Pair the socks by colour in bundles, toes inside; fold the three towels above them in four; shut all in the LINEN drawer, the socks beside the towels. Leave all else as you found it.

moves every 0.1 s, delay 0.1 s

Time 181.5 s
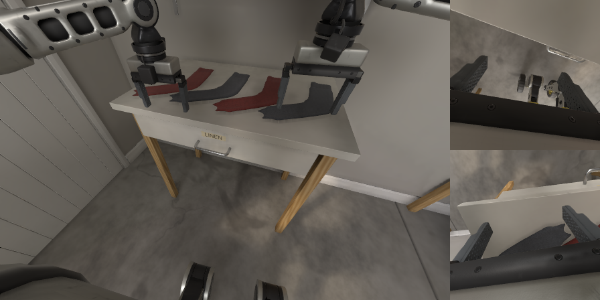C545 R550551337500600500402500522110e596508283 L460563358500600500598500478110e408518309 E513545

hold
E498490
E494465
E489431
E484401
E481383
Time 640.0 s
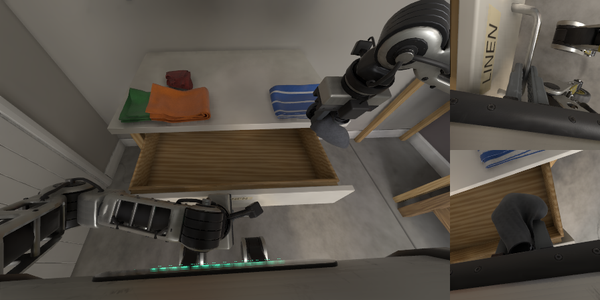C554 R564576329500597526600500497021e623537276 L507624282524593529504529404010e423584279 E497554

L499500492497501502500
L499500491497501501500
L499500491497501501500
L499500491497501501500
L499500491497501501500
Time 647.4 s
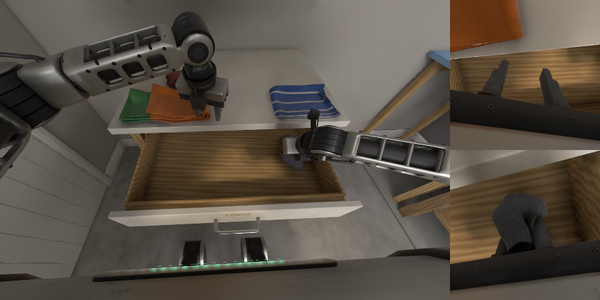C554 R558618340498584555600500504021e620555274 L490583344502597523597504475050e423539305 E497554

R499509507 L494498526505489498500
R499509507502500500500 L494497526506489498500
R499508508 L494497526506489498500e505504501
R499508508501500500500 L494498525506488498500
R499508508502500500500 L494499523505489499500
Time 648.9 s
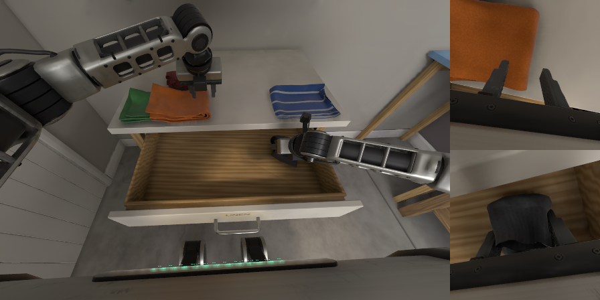C554 R557625346498581559600500504066e616559276 L486582365497593538600500507050e427539306 E497554

hold
hold
hold
hold
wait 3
R499496496
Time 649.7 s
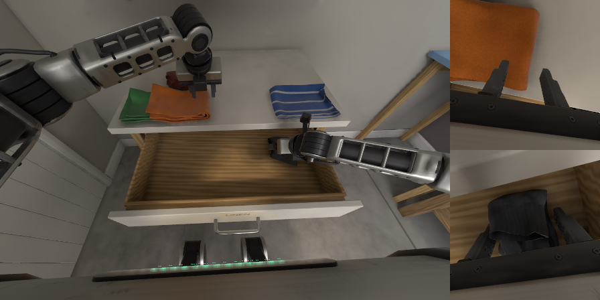C554 R558625346498581559600500504085e616559276 L486582365497593538600500507050e427539306 E497554

R499493492
R499491491
R500491491
R499492491
R499492491
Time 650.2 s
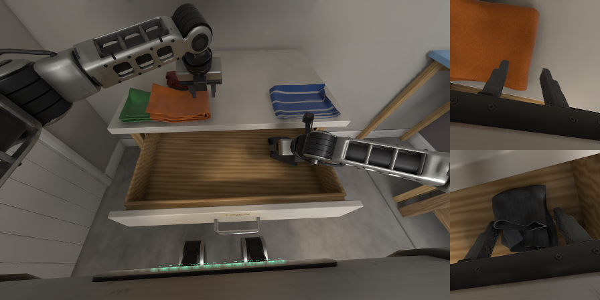C554 R557621343498581559600500504085e618558274 L486582365497593538600500507050e427539306 E497554

R499492491e505493498
R500491491499500501500
R500488491497499500500
R500484490496500500500
R500483490495500500500
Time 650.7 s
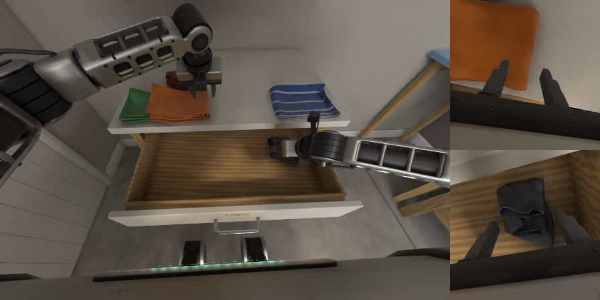C554 R557616337497582557600500504085e620554273 L486582365497593538600500507050e427539306 E497554

R500483491495500500500
R501484491495500499500
R500483492494500499500
R499478497493500500500
R499472504494500500500
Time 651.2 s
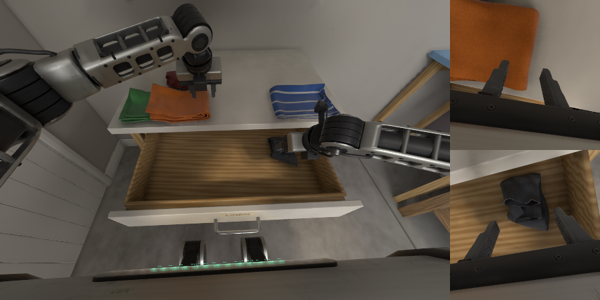C554 R557606332498587549600500504085e622550273 L486581365497593538600500507050e427539306 E497554

R499471507494500500500
R498471507493500500500
R498470507493500499500
R498472507493500499500
R499483504
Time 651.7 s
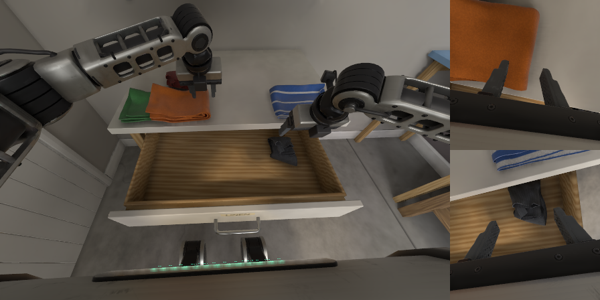C554 R556590335498593538600500504085e620545279 L486581365497593538600500507050e427539306 E497554

hold
hold
hold
hold
hold
L499506506496497506503
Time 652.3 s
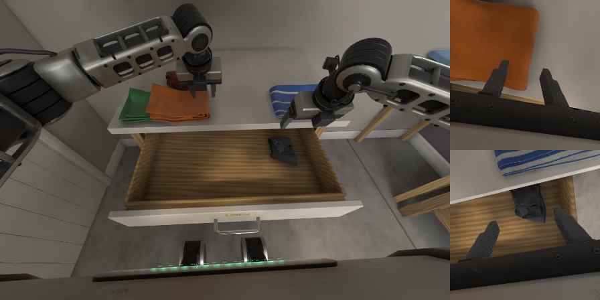C554 R556586336499594534600500504085e619544281 L486581365497593538600500507050e427539306 E497554

L498513511492494511500
L498515512490494513500
L497514511491495512500
L498512507495497508500
L498510504
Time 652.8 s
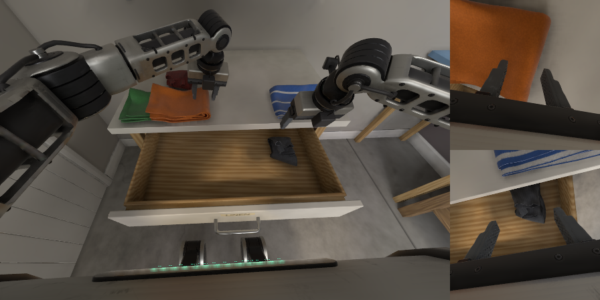C554 R556586336499594534600500504085e619544281 L485588371476594523597521515053e443538309 E497554

L497510503
L498510503
L499509503
L499509503
hold
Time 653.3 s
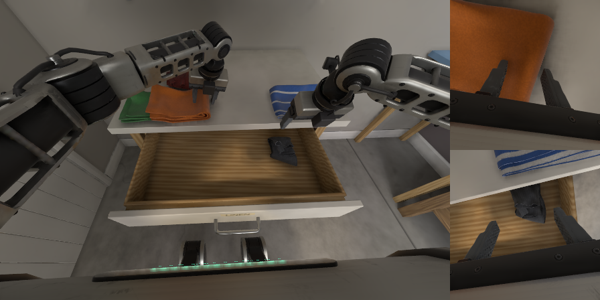C554 R556586336499594534600500504085e619544281 L483593372475594523596522515053e446540309 E497554

hold
L500500500
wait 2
L500501500
L499502501
hold
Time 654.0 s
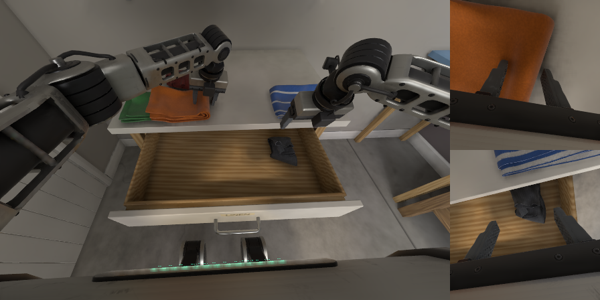C554 R556586336499594534600500504085e619544281 L483595373475594523596522515053e446540309 E497554

L500501500
L500502500
hold
hold
hold
L499501500500499501493
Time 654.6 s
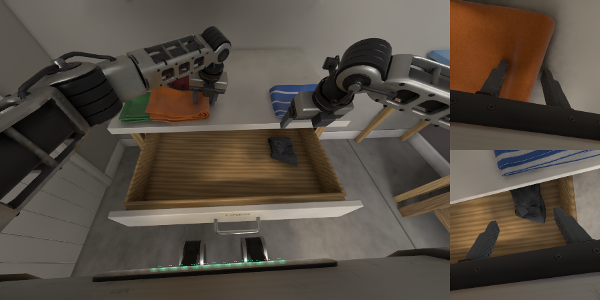C554 R556586336499594534600500504085e619544281 L483595373475594523596522515053e446541309 E497554

L498501500500499502500
L497501500500499503500
L497501500500499503493
L497501500500499503500
L497501500500500503493
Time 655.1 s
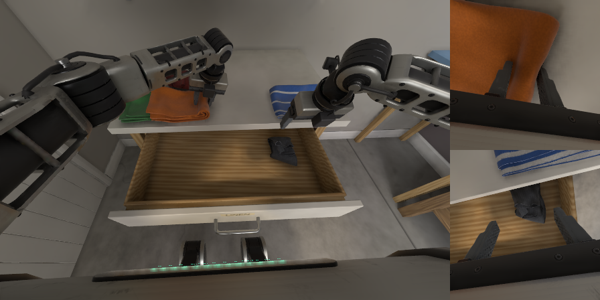C554 R556586336499594534600500504085e619544281 L482596373470593522595526517039e448541309 E497554

L497501500499500503500
L498501500499499503493
L497501500500499503500
L497502500500499502493
L497502500500499502500
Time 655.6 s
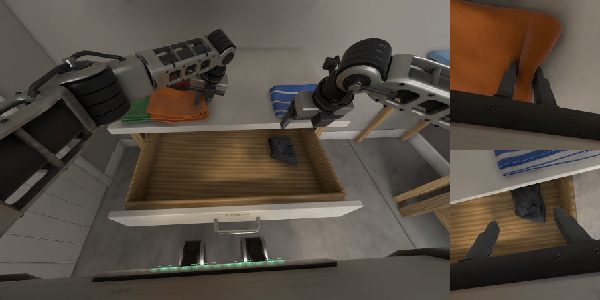C554 R556586336499594534600500504085e619544281 L481596373465591521593532517020e450540309 E497554

L497502500500499503493
hold
L498502500500500501494
hold
L498503500500500500494
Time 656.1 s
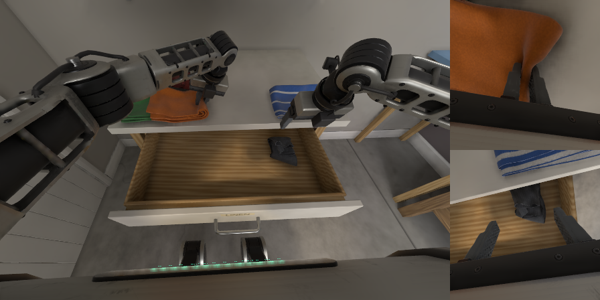C554 R556586336499594534600500504085e619544281 L480595373462590521592535518014e451540309 E497554

hold
hold
hold
L498503500499499500495
hold
hold
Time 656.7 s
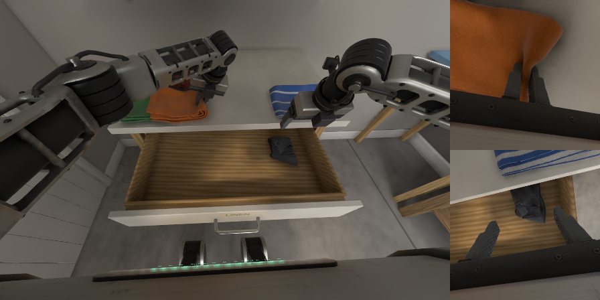C554 R556586336499594534600500504085e619544281 L480595373462590521592535518013e451540309 E497554

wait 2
L495497500500500499500
L492490500500501498500
L490487500
L491485500500500499500
L492484500500500498500
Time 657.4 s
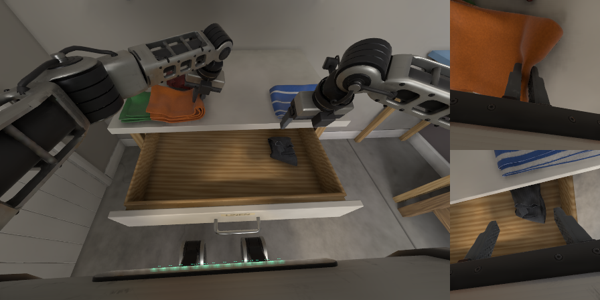C554 R556586336499594534600500504085e619544281 L477592372464591521593533517012e447539309 E497554

L492485499
L492485499500501498500
L492485499
L490484499500501498500
L489484499501501496500
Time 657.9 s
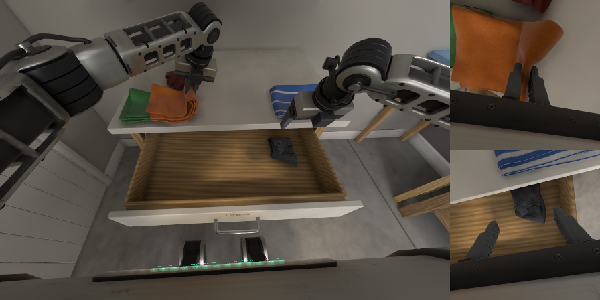C554 R556586336499594534600500504085e619544281 L473583372467592522594530517012e440535309 E497554

L488483499501501495500e479492497
L487483499500501496500e482491497
L488483499500502496500e482492496
L488484499500502495500
L488484499500501495500
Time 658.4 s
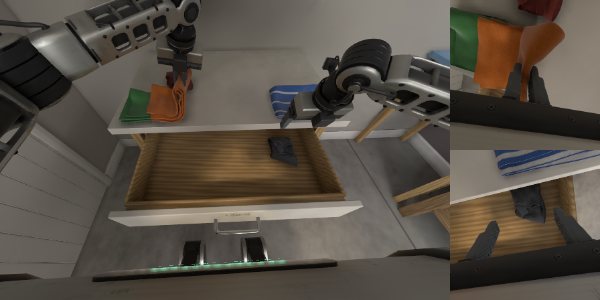C554 R556586336498594534600500504085e619544281 L466574371475594523596522514012e430531308 E497554

L488483499500501496500
L488483499500502496500
L488483499501502496500
L488483499501501495500
L488483499500501495500
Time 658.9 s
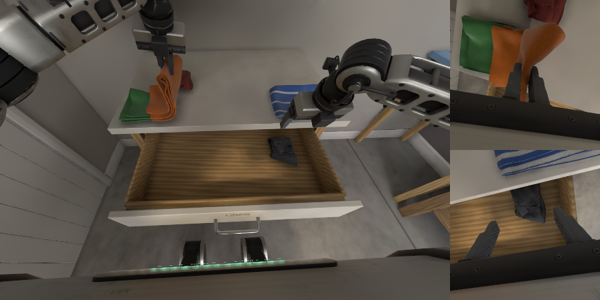C554 R556586336499594534600500504085e619544281 L459565371483595525598514511012e421528305 E497554

L489483499500502496500
L490482498500502497500
L490482498500501497500
L490482498500501497500
L490482498500502497500
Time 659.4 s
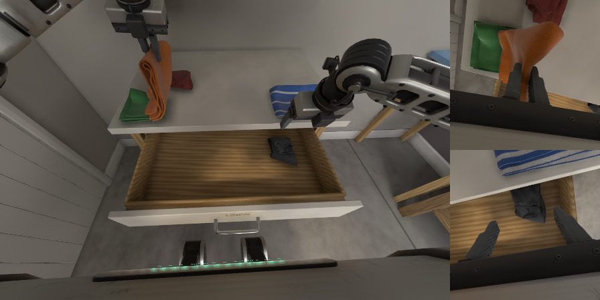C554 R556586336499594534600500504085e619544281 L453555370491596525599507509012e416525303 E497554

L490482498500501497500
L491482499500501496500
L491483497501501497500e492491495
Re501496500 L494490487501501498500
L497497479500501499500
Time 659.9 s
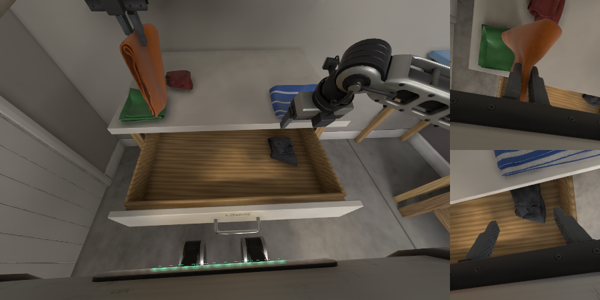C554 R556586336499594534600500504085e619544281 L448545369498597526600501506012e412521300 E497554

L499501485
L500501495
hold
hold
hold
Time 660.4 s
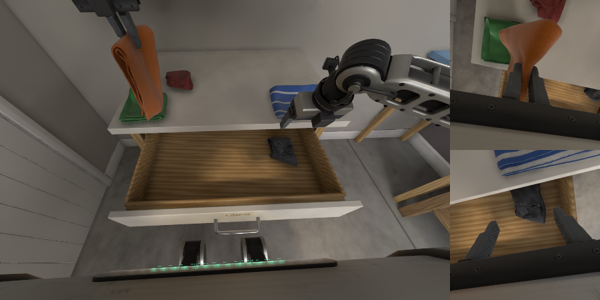C554 R556586336499594534600500504085e619543281 L447545363499597526600500505012e407522298 E497554

L500500489e491496493
L499501477e483497488
L498500472500501500500e481499486
L499501473e483496486
L499502473e484493485
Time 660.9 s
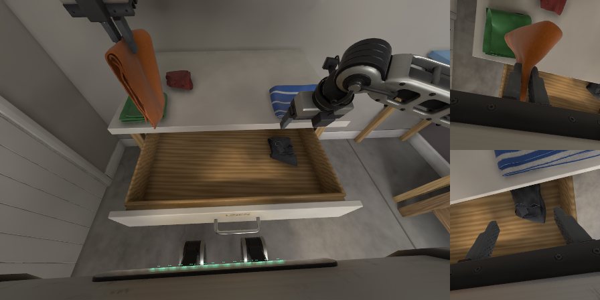C554 R556586336498594534600500504085e619543281 L447545355499596526600500505012e401521294 E497554

L499501473
L499500473
L500502474
L500505478500501500500
L500508482
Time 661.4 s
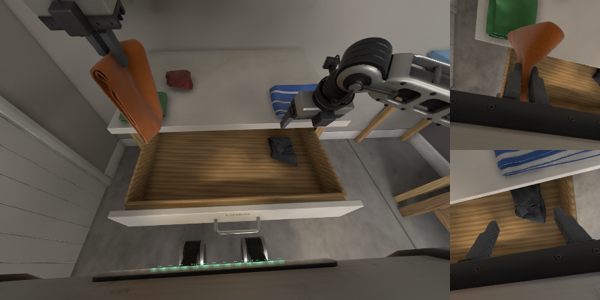C554 R556585336498594534600500504085e619543281 L446545340499596526600500505012e393520286 E497554

L500510484
L500510485
L500510485
L500510484
L500510484
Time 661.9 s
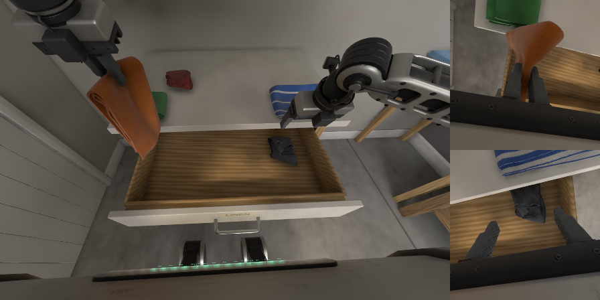C554 R556585336499594534600500504085e619543281 L446550331499596526600500504012e389523282 E497554

L500510485
L500510485
L500510486
L500513491
L500516497
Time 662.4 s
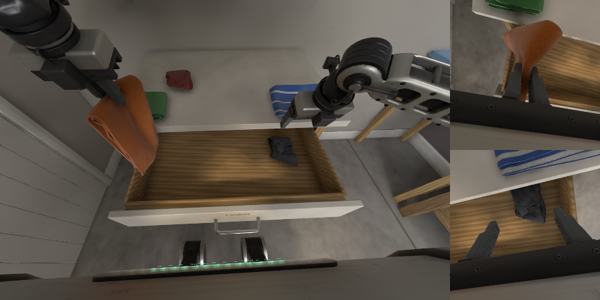C554 R556585336499594534600500504085e619543281 L446556322499596527600500504012e385525277 E497554

L499518499
L499518500e498503496
L500517500
L500517500
L500518499
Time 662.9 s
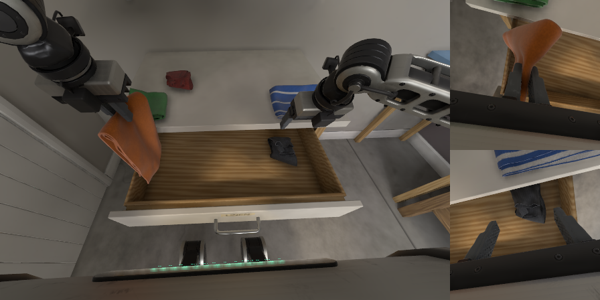C554 R556586336498594534600500504085e619543281 L446566322499596526600500504012e384528275 E497554

L500517499
L499517499
L500517500
L500518500
L500516500
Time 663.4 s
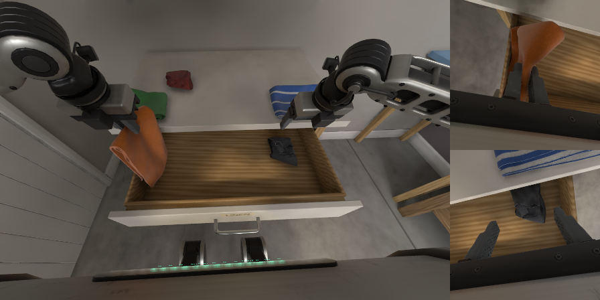C554 R556586336499594534600500504085e619543281 L446576321499596526600500504012e383533274 E497554

L499510500
L500503500
hold
hold
hold
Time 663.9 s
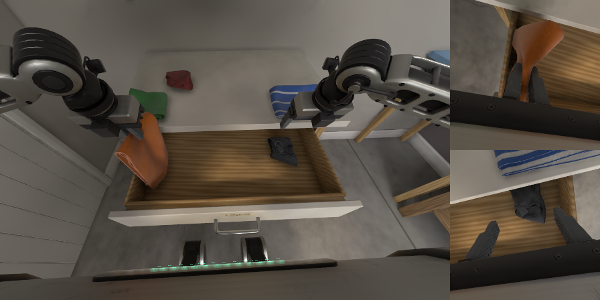C554 R556586336499594534600500504085e619543281 L446581321499596526600500504012e383534273 E497554

hold
hold
hold
hold
hold
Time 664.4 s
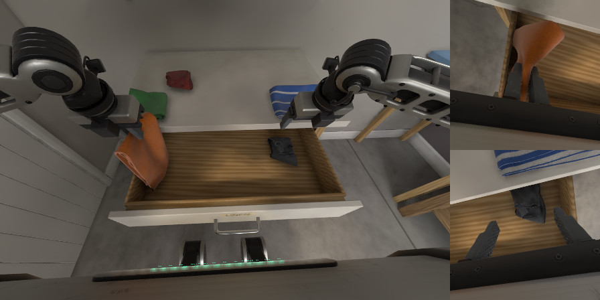C554 R556586336499594534600500504085e619543281 L446581321499596526600500504012e383534273 E497554

hold
hold
hold
hold
hold
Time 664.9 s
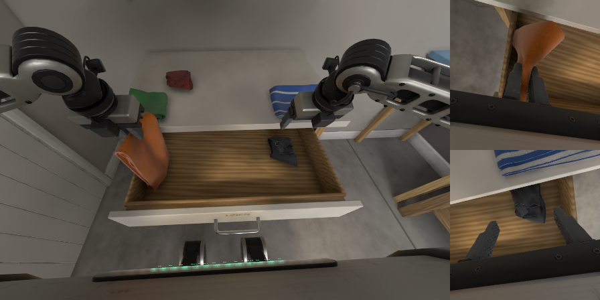C554 R556586336499594534600500504085e619543281 L446581321499596526600500504012e383534273 E497554

hold
hold
hold
hold
hold
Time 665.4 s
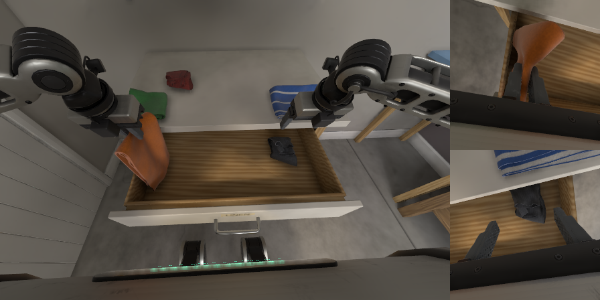C554 R556586336499594534600500504085e619543281 L446581321499596526600500504012e383534273 E497554

hold
L497500499
L494500499499499501500
L492500499
L492500500500500502500
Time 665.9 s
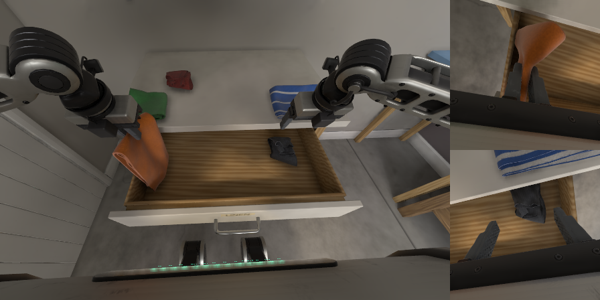C554 R556586336499594534600500504085e619543281 L444581321498597525600501505012e382534272 E497554

L493500499
L494500499500499502500
L499501500
L505503500500499502500
L507504500500500502500
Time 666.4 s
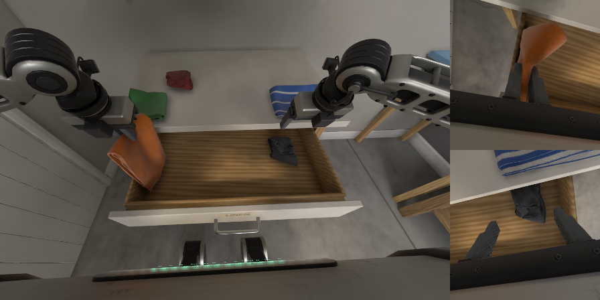C554 R556586336499594534600500504085e619543281 L442581321495597526600504506012e382534271 E497554

L508504500500500502500
L508504500500499502500
L508504500500499502500
L507504501500500502500
L507505501500500503500
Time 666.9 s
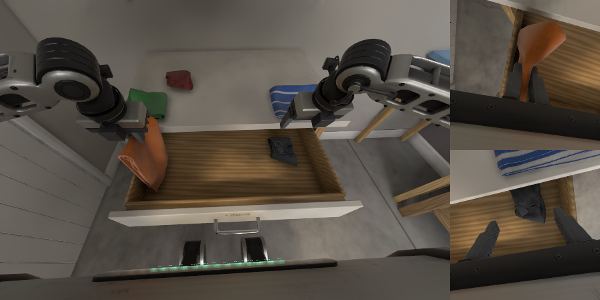C554 R556586336499594534600500504085e619543281 L446583321490596526599508507012e385536277 E497554

L509507500499499503500
L511510500500499503500
L511511500500499503500
L511511500500499503500
L512511501500499503500e513503514
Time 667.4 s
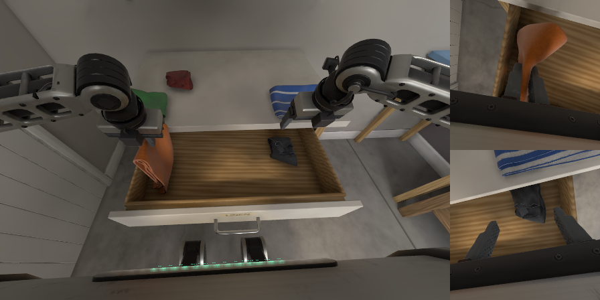C554 R556586336499594534600500504085e619543281 L452588321485596525599514508012e391538284 E497554

L512511501500500503500
L511511500500500503500
L511511500500499503500
L511511501500499503500
L511511500499499503500
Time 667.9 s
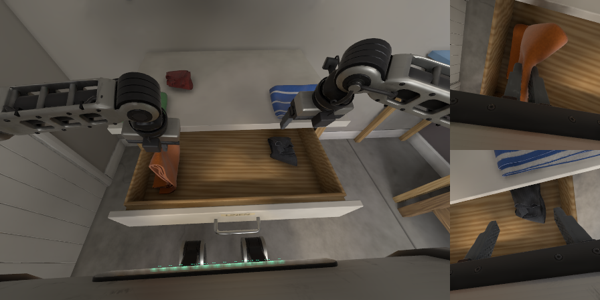C554 R556586336499594534600500504085e619543281 L458594321479595525598520510012e399541291 E497554

L511511500500499503500
L511511501500499503500
L511511501500499503500
L511511500500499503500
L511511500500500503500
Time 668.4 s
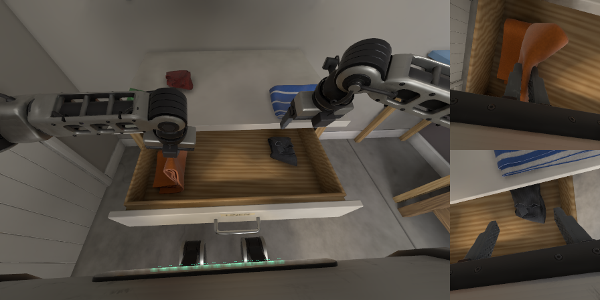C554 R556586336499594534600500504085e619543281 L464601322473593524596525511012e407545296 E497554

L511511500499500503500
L511511500499499503500
L511511501499499503500e518503508
L511511501500499503500e517497509
L511511501500500502500e518494509
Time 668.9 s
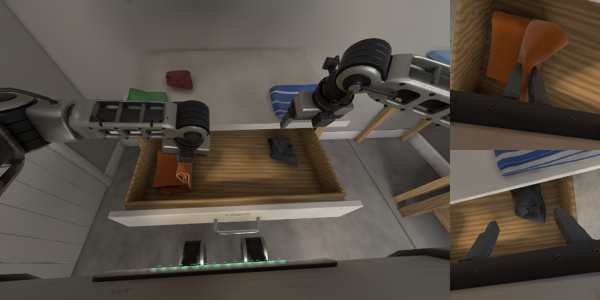C554 R556586336499594534600500504085e619543281 L470607322467592522594531512012e416548300 E497554

L511512500499500502500
L510511501499499503500
L510511500499499503500
L511511500500499503500
L511512501500499502500
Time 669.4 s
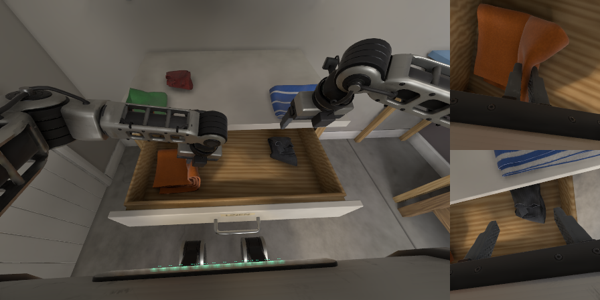C554 R556586336499594534600500504085e619543281 L476613322462590520592536513012e426549304 E497554

L511512501499500502500
L511511500499500503500
L511511500499499503500
L511511501499499502500
L510510501500500502500
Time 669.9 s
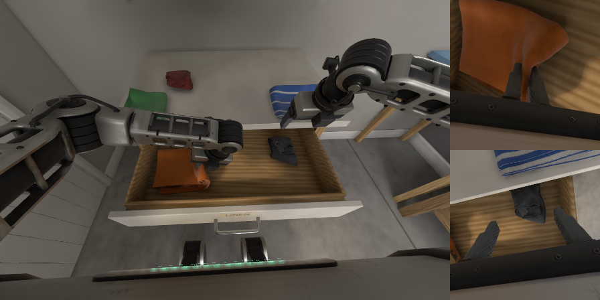C554 R556586336499594534600500504085e619543281 L482620322457588518590541514012e435553305 E497554

L506507500500500502500
hold
hold
hold
hold
L503500501500500502500
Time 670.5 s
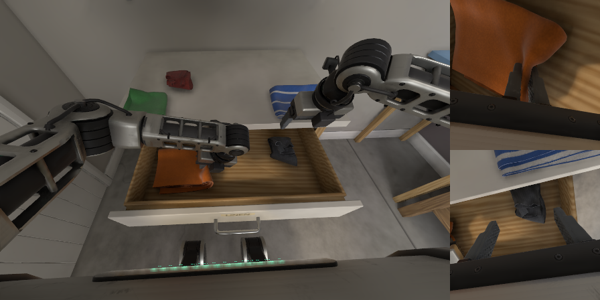C554 R556586336499594534600500504085e619543281 L484622323455588518589543514012e440555305 E497554

L506500501499499503500
L507501500499499504500e515497502
L506501500499499504500e517494503
L506500500499499504500e517493503
L506500500499499504500e516496501
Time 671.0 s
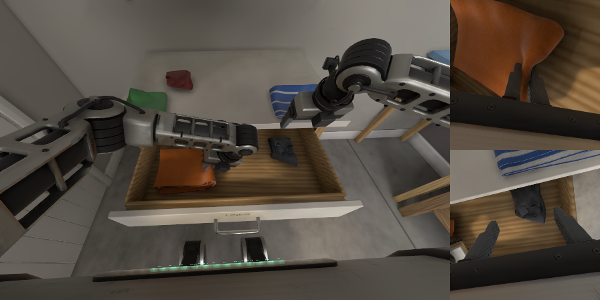C554 R556586336499594534600500504085e619543281 L487623323449585516586549514012e446554305 E497554

L504500501500500503500e510498500
hold
hold
hold
L500500500500500500528
hold
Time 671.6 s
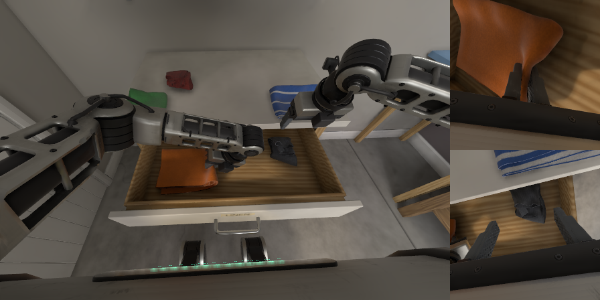C554 R556586336499594534600500504085e619543281 L489623323447583516584552514012e450553306 E497554

hold
hold
hold
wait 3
L504497500
L508495500e508493502
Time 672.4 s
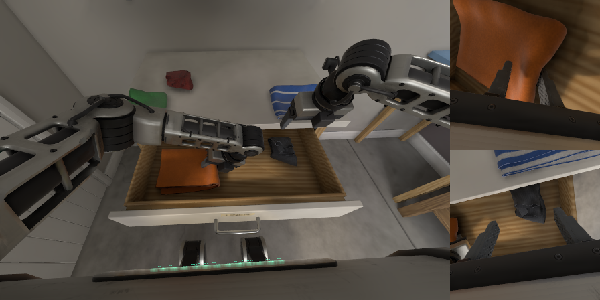C554 R556586336499594534600500504085e619543281 L489623323447583516584552514040e450553306 E497554

L509494500e510490503
L508495500e509491502
L509495500
L509494501
L509494501
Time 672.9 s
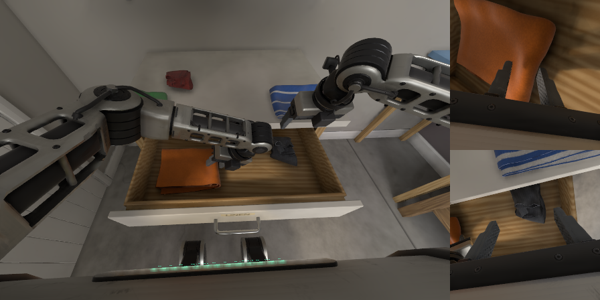C554 R556586336499594534600500504085e619543281 L494619323447583516584552514040e455549307 E497554

L508493500
L508487501500500497500
L508481502500500495500e496484504
L507479501500501494500e497476506
L507479501500501494500
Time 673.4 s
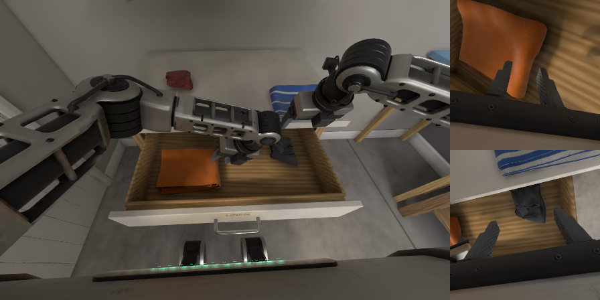C554 R556586336499594534600500504085e619543281 L498612324451586516587547514040e457546307 E497554

L507479501500501494500
L506480501500501495500
L504487501501501497500
hold
hold
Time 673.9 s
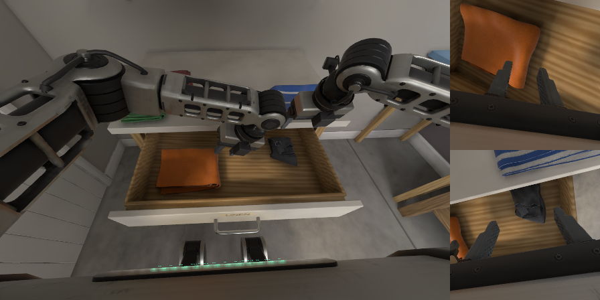C554 R556586336499594534600500504085e619543281 L501603324459589518591539512040e454538309 E497554

hold
L488490504498501497513
L477478508497501494500
L472473510497501493500
L473474510497501493500
L474475510497501493500e460483495
